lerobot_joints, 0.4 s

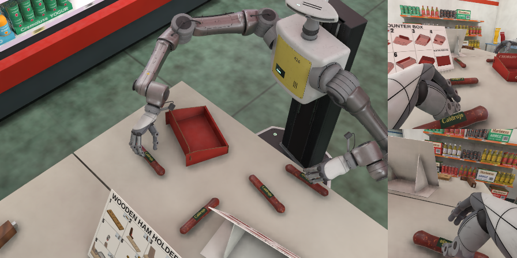R joints 91 39 -94 61 -79 23 -139, 820 7 76, 10 48 -87, 98 12 17, 47, tips 13 19 134, 25 83 136, 7 83 135, -11 83 131. L joints -28 40 53 129 -88 71 -164, 341 414 75, 30 -56 -77, -95 -22 -21, 0, tips 17 -41 134, 25 -55 136, 7 -56 135, -11 -55 131. Torso joints 605. Base. Camera 1235 1050 1512, -33 -55 -76, -86 51 0
{"right_j1.pos": 91.0, "right_j2.pos": 39.4, "right_j3.pos": -94.0, "right_j4.pos": 61.2, "right_j5.pos": -78.7, "right_j6.pos": 22.8, "right_j7.pos": -139.4, "right_grip.pos": 46, "right_thumb_x.pos": 13.4, "right_thumb_y.pos": 19.1, "right_thumb_z.pos": 133.9, "right_index_x.pos": 24.8, "right_index_y.pos": 82.5, "right_index_z.pos": 135.6, "right_middle_x.pos": 6.6, "right_middle_y.pos": 82.8, "right_middle_z.pos": 135.4, "right_ring_x.pos": -11.3, "right_ring_y.pos": 83.3, "right_ring_z.pos": 131.4, "left_j1.pos": -28.4, "left_j2.pos": 39.6, "left_j3.pos": 52.9, "left_j4.pos": 129.5, "left_j5.pos": -88.4, "left_j6.pos": 71.5, "left_j7.pos": -164.1, "left_grip.pos": 0, "left_thumb_x.pos": 17.0, "left_thumb_y.pos": -41.3, "left_thumb_z.pos": 134.3, "left_index_x.pos": 25.1, "left_index_y.pos": -55.2, "left_index_z.pos": 135.6, "left_middle_x.pos": 6.5, "left_middle_y.pos": -55.9, "left_middle_z.pos": 135.4, "left_ring_x.pos": -11.5, "left_ring_y.pos": -55.4, "left_ring_z.pos": 131.1, "t1.pos": 604.7, "forward.pos": 0.0, "left.pos": 0.0, "turn_left.pos": 0.0}

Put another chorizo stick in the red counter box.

{"right_j1.pos": 89.7, "right_j2.pos": 38.4, "right_j3.pos": -91.9, "right_j4.pos": 58.7, "right_j5.pos": -75.1, "right_j6.pos": 26.4, "right_j7.pos": -143.5, "right_grip.pos": 46, "right_thumb_x.pos": 13.4, "right_thumb_y.pos": 18.8, "right_thumb_z.pos": 134.6, "right_index_x.pos": 24.8, "right_index_y.pos": 82.6, "right_index_z.pos": 135.6, "right_middle_x.pos": 6.6, "right_middle_y.pos": 82.9, "right_middle_z.pos": 135.4, "right_ring_x.pos": -11.3, "right_ring_y.pos": 83.3, "right_ring_z.pos": 131.3, "left_j1.pos": -29.8, "left_j2.pos": 45.9, "left_j3.pos": 53.2, "left_j4.pos": 132.9, "left_j5.pos": -94.3, "left_j6.pos": 74.1, "left_j7.pos": -155.2, "left_grip.pos": 30, "left_thumb_x.pos": 14.2, "left_thumb_y.pos": -25.6, "left_thumb_z.pos": 134.3, "left_index_x.pos": 25.0, "left_index_y.pos": -75.7, "left_index_z.pos": 135.4, "left_middle_x.pos": 6.5, "left_middle_y.pos": -75.7, "left_middle_z.pos": 135.2, "left_ring_x.pos": -11.5, "left_ring_y.pos": -73.2, "left_ring_z.pos": 131.2, "t1.pos": 604.8, "forward.pos": 0.1, "left.pos": 0.0, "turn_left.pos": 0.0}
